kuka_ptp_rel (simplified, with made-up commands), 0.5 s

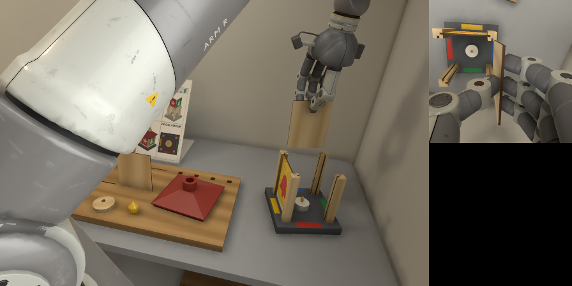R joints 9 42 16 62 -29 91 -67, 740 43 309, 2 15 -99, 72 69 12, 0, tips 0 -11 176, 30 10 178, 0 9 178, -30 9 178. Torso joints 754. Camera 61 -220 537, 67 58 -46, 67 -74 5

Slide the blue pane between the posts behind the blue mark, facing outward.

PTP_REL {A1 0.30, A2 -0.42, A3 0.11, A4 1.58, A5 0.61, A6 -1.48, A7 0.50}
GRIP(0.2)
SET_index({index_x 0.0, index_y -1.7, index_z -1.3})
